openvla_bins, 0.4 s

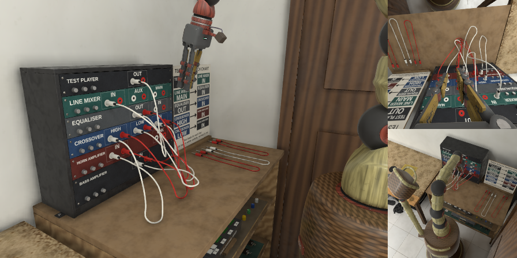R -21 -153 870, -23 89 40, -55 22 -81, 25. Base. Camera 461, 0 -96 -27

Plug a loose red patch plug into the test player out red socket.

164 141 202 124 132 126 47 128 128 128
